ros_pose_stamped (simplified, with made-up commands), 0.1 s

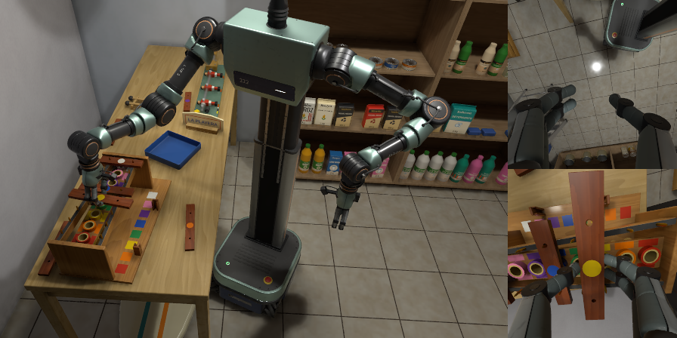R 594 -388 246, -2 -1 -100, 97 23 -2, 31, tips 0 -25 145, 12 23 147, -12 23 147. L 310 381 241, 0 0 -100, -99 -14 0, 48, tips 0 33 145, 12 -32 146, -12 -31 147. Base. Camera 1258 428 1260, -69 -27 -67, -41 91 5
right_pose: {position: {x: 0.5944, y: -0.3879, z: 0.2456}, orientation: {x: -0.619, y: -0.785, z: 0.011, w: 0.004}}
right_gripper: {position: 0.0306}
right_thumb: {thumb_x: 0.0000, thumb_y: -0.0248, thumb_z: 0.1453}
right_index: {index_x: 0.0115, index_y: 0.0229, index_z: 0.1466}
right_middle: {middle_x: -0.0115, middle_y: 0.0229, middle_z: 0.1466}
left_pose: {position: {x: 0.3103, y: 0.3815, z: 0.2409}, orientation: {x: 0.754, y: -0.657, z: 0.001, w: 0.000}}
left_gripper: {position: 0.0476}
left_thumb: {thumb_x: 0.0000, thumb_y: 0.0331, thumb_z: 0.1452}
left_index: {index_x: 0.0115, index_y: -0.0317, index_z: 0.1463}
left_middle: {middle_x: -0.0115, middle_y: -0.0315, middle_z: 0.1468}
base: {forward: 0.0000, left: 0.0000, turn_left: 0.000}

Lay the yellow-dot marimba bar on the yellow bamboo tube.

right_pose: {position: {x: 0.6140, y: -0.4021, z: 0.2396}, orientation: {x: -0.594, y: -0.804, z: 0.001, w: 0.002}}
right_gripper: {position: 0.0159}
right_thumb: {thumb_x: 0.0000, thumb_y: -0.0109, thumb_z: 0.1411}
right_index: {index_x: 0.0115, index_y: 0.0115, index_z: 0.1435}
right_middle: {middle_x: -0.0115, middle_y: 0.0114, middle_z: 0.1435}
left_pose: {position: {x: 0.3099, y: 0.3814, z: 0.2412}, orientation: {x: 0.754, y: -0.657, z: 0.001, w: 0.001}}
left_gripper: {position: 0.0480}
left_thumb: {thumb_x: 0.0000, thumb_y: 0.0334, thumb_z: 0.1452}
left_index: {index_x: 0.0115, index_y: -0.0319, index_z: 0.1463}
left_middle: {middle_x: -0.0115, middle_y: -0.0317, middle_z: 0.1468}
base: {forward: -0.0001, left: 0.0000, turn_left: 0.000}
